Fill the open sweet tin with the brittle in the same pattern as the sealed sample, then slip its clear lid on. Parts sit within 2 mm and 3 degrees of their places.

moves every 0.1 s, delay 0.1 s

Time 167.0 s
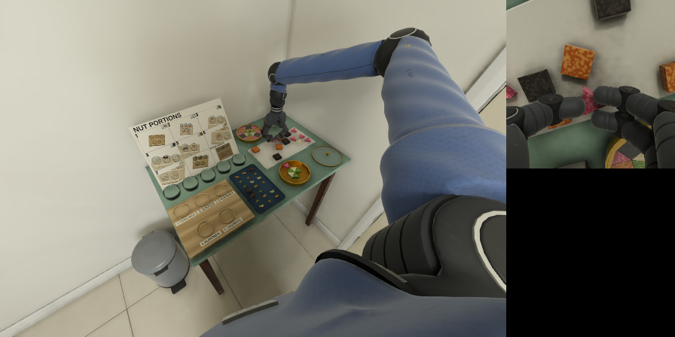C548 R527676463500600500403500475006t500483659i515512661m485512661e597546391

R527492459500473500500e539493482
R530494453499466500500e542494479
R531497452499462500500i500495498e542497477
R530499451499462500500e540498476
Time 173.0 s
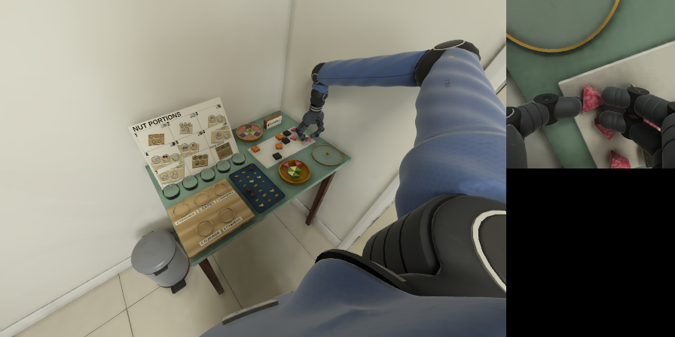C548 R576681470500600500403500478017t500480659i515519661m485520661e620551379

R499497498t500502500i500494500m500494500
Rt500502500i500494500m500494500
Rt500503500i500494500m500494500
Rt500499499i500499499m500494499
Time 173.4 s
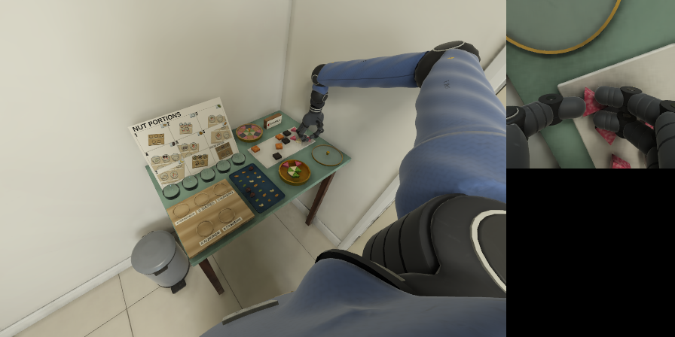C548 R576681470500600500403500478008t500483659i515513661m485513661e620551379

R500497499t500500499i500498499m500498499
R500495499t500503498i500497498m500498498
R499491499
R499487497m500498498
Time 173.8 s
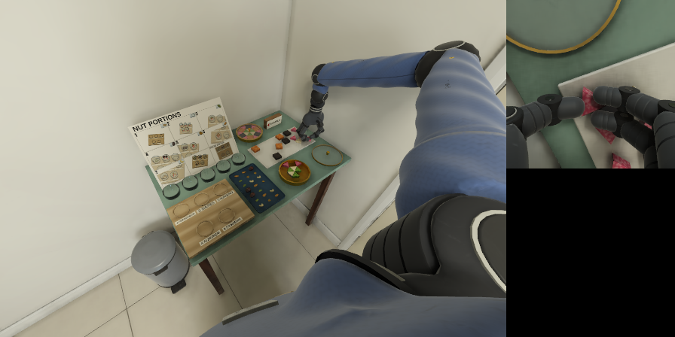C548 R576681470500600500403500478007t500482659i515512661m485511661e620551379

R498485490m500497498
R496486481
R493488468500501500500
R490490457500502500500e523496484
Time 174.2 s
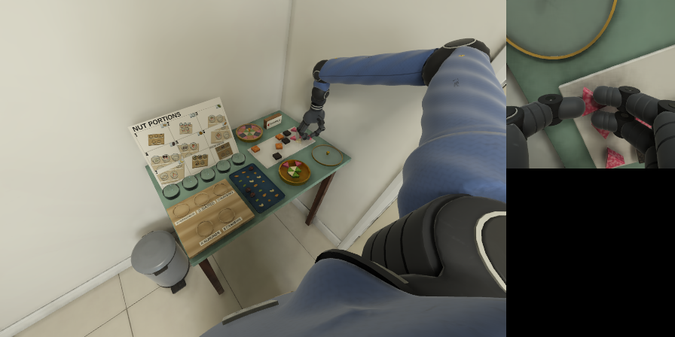C548 R575676466500600500403500478007t500483659i515512661m485512661e624549376

R488493445500503501500t500504498i500496498
R486495439499504501500
R485497437499505500500
R485499438499505500500
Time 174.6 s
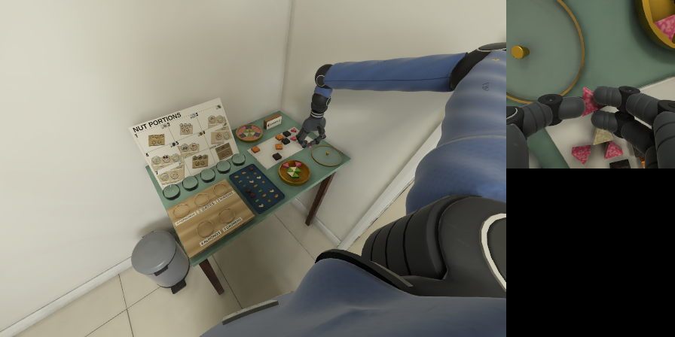C548 R570674445500600501402500482007t500483659i515512661m485512661e637549367

R485501440499504500500
R487502446499503501500
R489503455498502501500e511502489
R492504464
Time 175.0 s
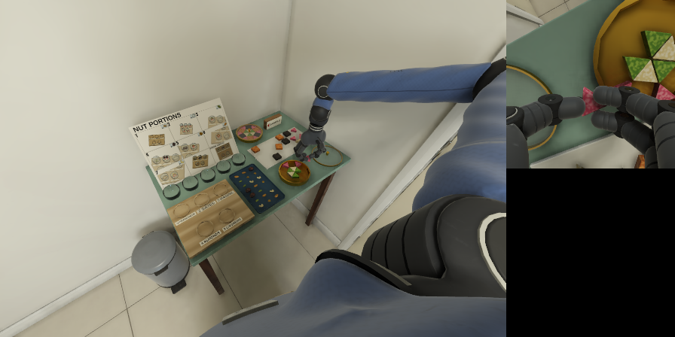C548 R565674422500600502401501488007t500483659i515512661m485512661e646551359

R494505477
R497505487
R498502494
R499499497
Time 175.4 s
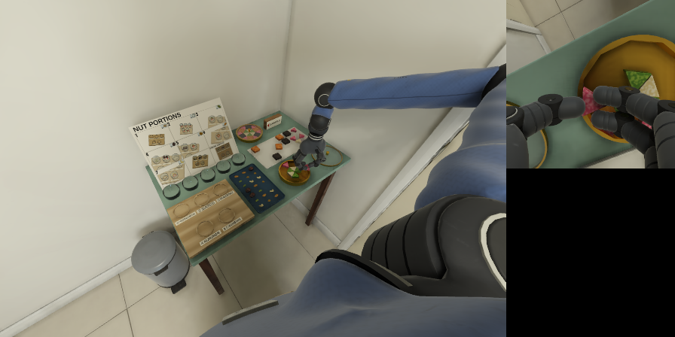C548 R562676411500600500401500488007t500483659i515512661m485512661e648552357

hold
hold
R500500498500501500500
R501501497500502500500t500503498i500497498
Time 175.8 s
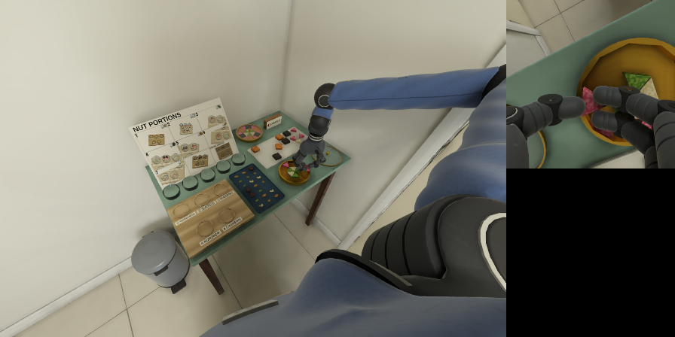C548 R562677411500600500401500488007t500483659i515512661m485512661e648552357

R501504497t500503499
R500505498i500497499m500498499
R500505498
R499503498
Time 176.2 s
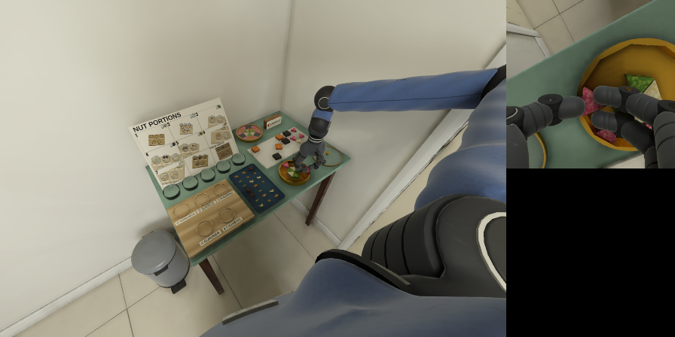C548 R563679410500600500400500490007t500483659i515512661m485512661e648552357

Rt500502499
R499499499
hold
Ri500498499
hold
Rt500501499i500499499m500500499
Rt500500499i500503499m500503499
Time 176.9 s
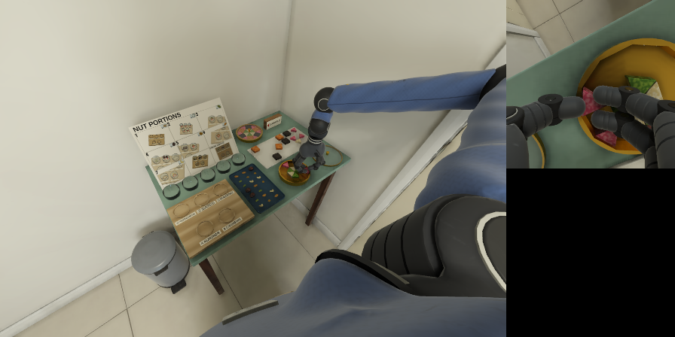C548 R562680410500600500400500490007t500483659i515512661m485512661e648553358

Rt500499499i500505499m500505499
Rt500499500
hold
hold
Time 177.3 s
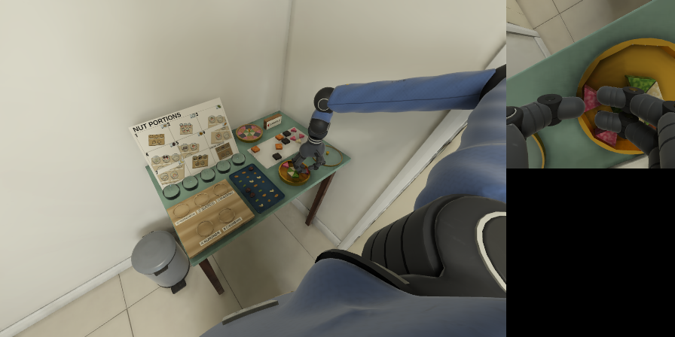C548 R562680410500600500400500490012t500482658i515516660m485516660e648553358

hold
R500494499t500493500i500507500m500507500
R500490500
R500489507
R501491516501499499500
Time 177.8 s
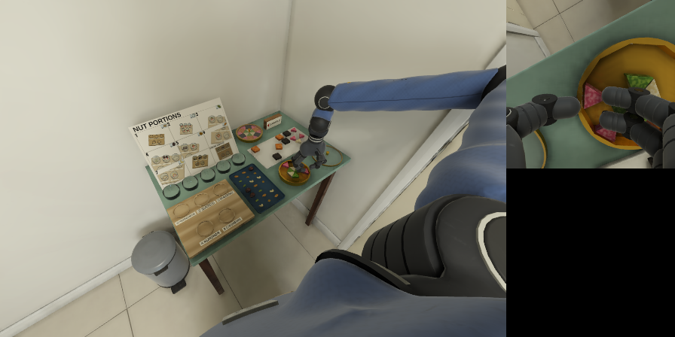C548 R563678410500600500400500490024t500476658i515522660m485522660e648553357

R502493529501494499500
R503494539500487500500e484494515
R504495548500480500500e478491520
R504495554501475500500
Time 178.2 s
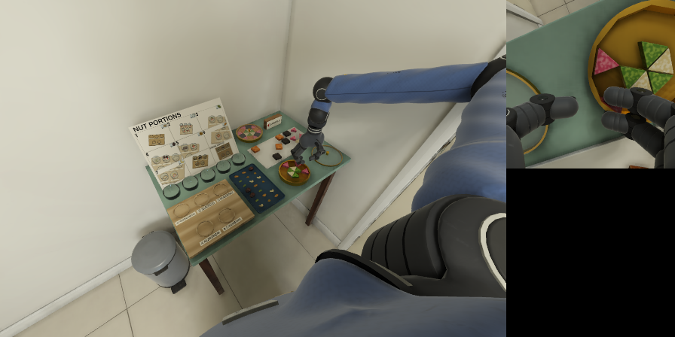C548 R564675427500600500404500473026t500475658i515524660m485523660e642550363

R504496556501472499500
R504497557501471499500
R504498558501470500500
R505499557501472500500e463495526
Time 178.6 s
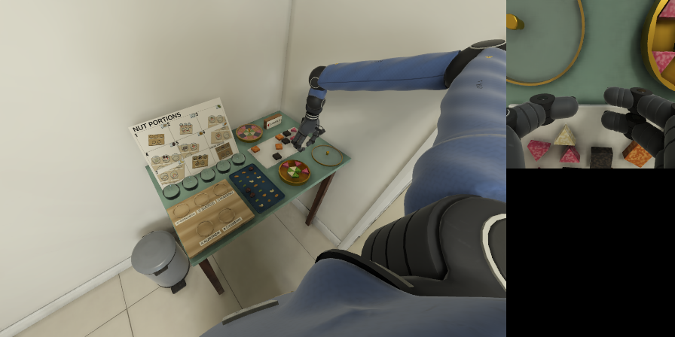C548 R565675449500600499420500440026t500475658i515524660m485523660e633548371

R504500553502477500500
R503500548502482499500
R503502539501490499500
R502502530501496499500
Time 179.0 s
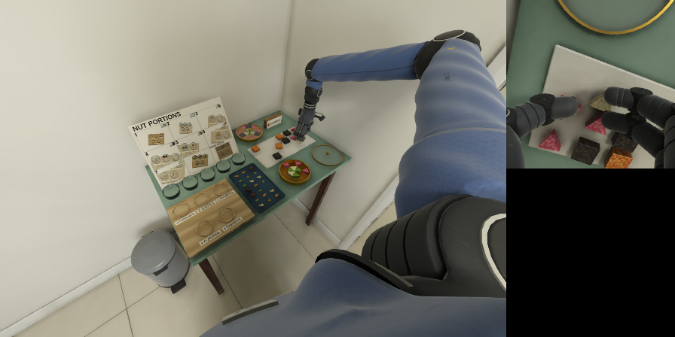C548 R567675470500600499442499418026t500475658i515524660m485524660e618546381

R502503519
R501504509
R501502502502500500500
hold
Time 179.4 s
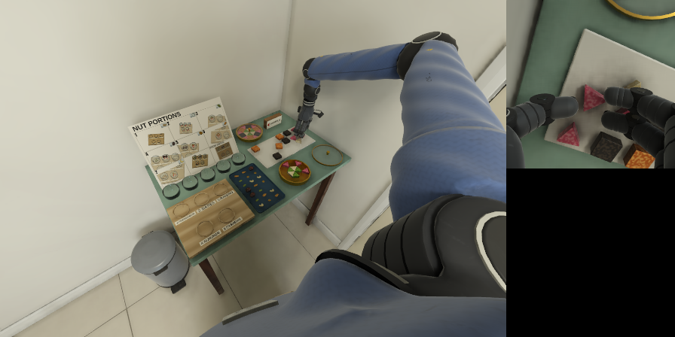C548 R568678478500600499444500417026t500475658i515524660m485524660e609547385

hold
hold
R498504499t500505500i500496500m500496500
R498510499500501500500t500506500i500495500m500495500
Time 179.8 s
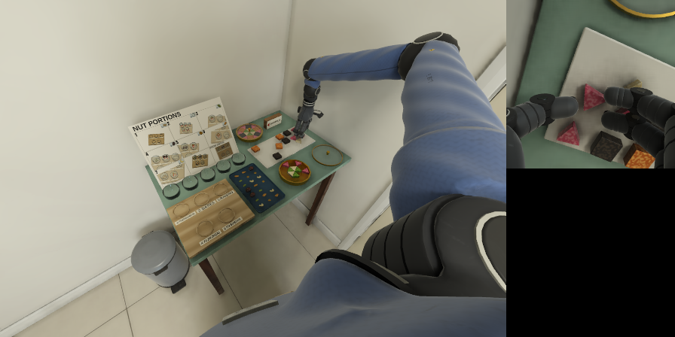C548 R568678478500600501444501417026t500475658i515524660m485523660e610548385

R499508499i500495500m500495500
Rt500503500i500495500m500495500
Rt500502500i500495500m500495500
R499497498t500503500i500495500m500495500
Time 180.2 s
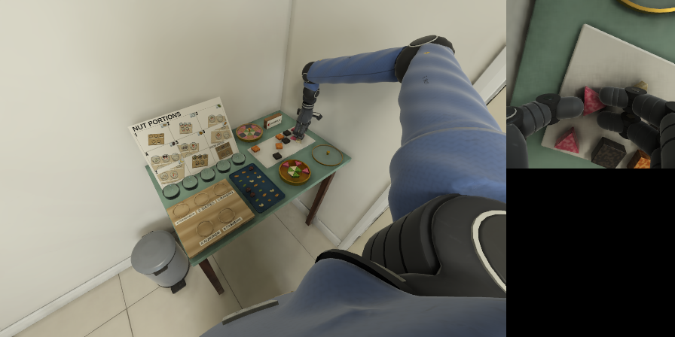C548 R568681478500600500443500418014t500481659i515517660m485517660e609549385

Rt500503500i500495500m500495500
Rt500504500i500495500m500495500
R499497499t500504500i500495500m500495500
R500495499t500499500i500500499m500495500
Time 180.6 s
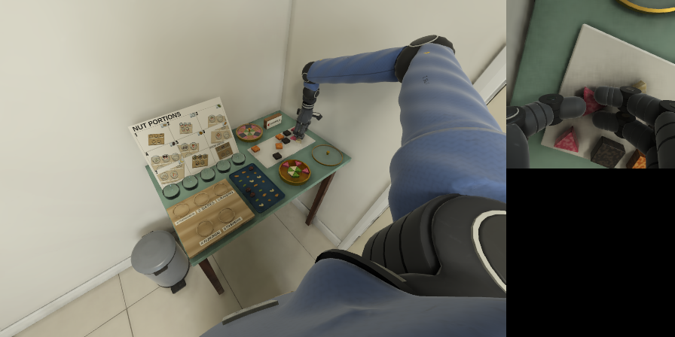C548 R567681478500600500443500418007t500483659i515513661m485513661e609549385

R500491498t500501499i500498499m500498499
R499487497t500503497i500497498m500498498
R497484493t500504497
R494483486
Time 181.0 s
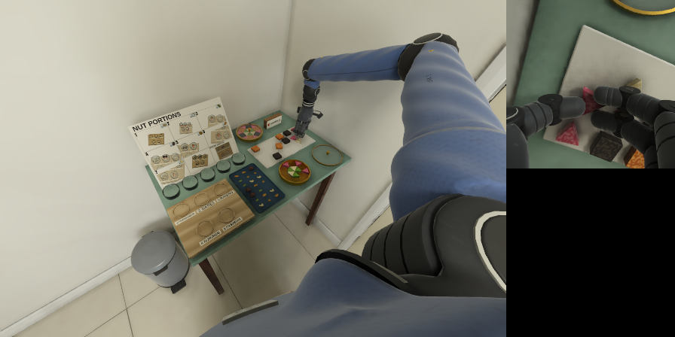C548 R567677478500600501443501418007t500483659i515512661m485511661e610548385

R489484475500499500500t500504498e511492494
R483486464499498500500e514492492
R479489455499496500500e517495490
R476492448499495500500e518499489
